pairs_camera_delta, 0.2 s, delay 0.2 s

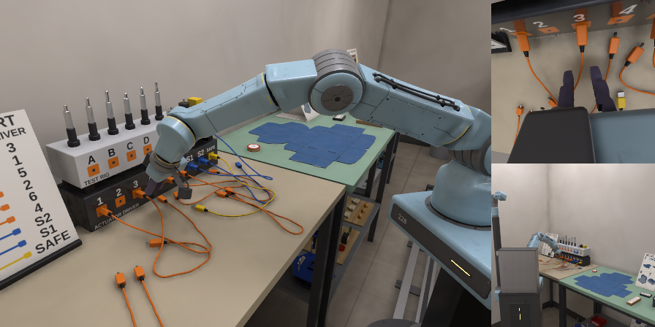R -235 64 779, -49 71 51, 45 -30 84, 24. Base. Camera 1325, 1 -91 -41

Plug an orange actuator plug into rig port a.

position x=+54 y=+23 z=-40 rotation rx=+0.9 ry=-10.5 rz=-12.3 | base forward=+0 left=+0 turn_left=+0.0
